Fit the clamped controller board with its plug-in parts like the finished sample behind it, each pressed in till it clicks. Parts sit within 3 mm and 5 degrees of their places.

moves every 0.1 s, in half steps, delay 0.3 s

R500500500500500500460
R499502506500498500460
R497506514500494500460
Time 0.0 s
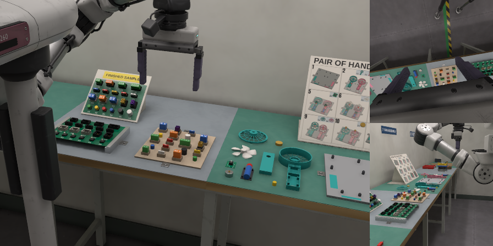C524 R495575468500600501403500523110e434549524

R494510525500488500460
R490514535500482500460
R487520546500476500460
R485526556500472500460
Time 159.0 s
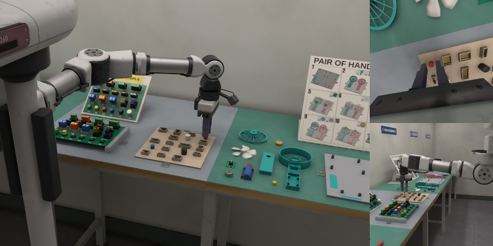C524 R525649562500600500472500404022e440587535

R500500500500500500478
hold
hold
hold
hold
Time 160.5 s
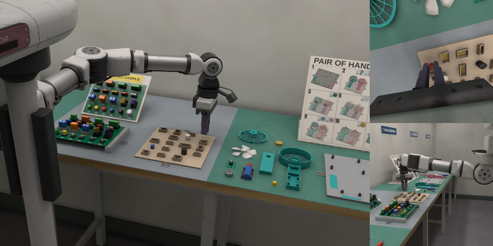C524 R523646562500600500472500404012e438585535

R400488487
R394498488
R394500486e393500502
R394500486
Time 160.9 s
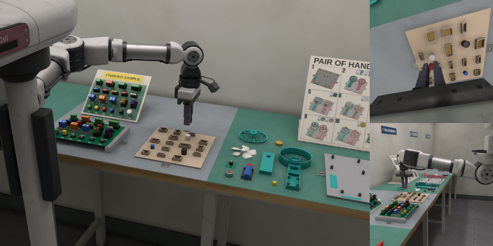C524 R506638559501600501472501404012e422579538

R394502486
R393502485
R393500485
R394500488
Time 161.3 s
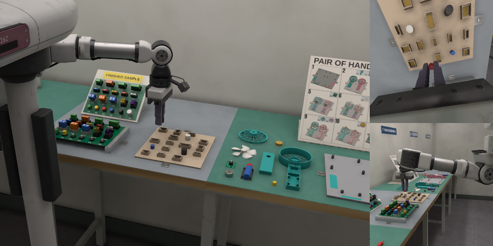C524 R483638556501600500472501404012e398577539

R394500488
R394500486
R393500485
R393502485
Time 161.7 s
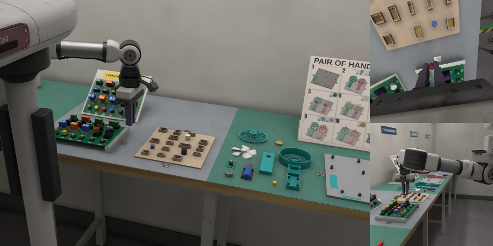C524 R460638552501600500472501404012e376576533

R396502486
R407506487
R416512489
R434518491
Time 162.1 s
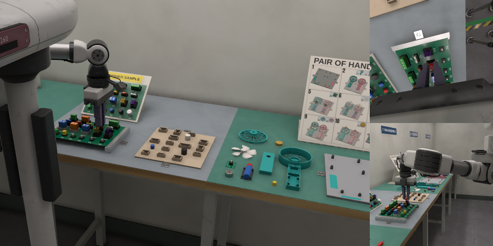C524 R437638549501600500472501404012e355576521

R454522494
R476522497
R492518500
R498510501
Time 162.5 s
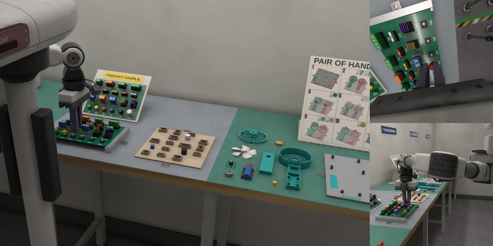C524 R420641546500600500472500404012e341578509

hold
hold
hold
hold
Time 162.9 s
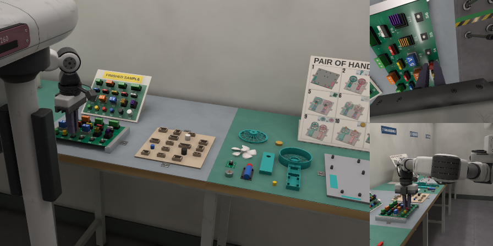C524 R418644546500600500472500404012e339580507

R500504500
R500506500
R500510500
R500514500
R500516500
R500514500
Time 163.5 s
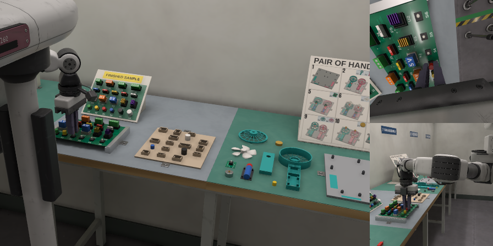C524 R418645546500600500472500404012e338580507

R498514500
hold
R500508500
R500500500
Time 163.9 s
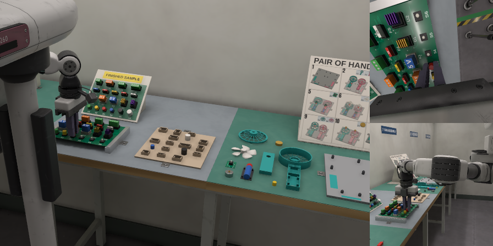C524 R419647546500600501472501404012e339581507

hold
hold
hold
hold
hold
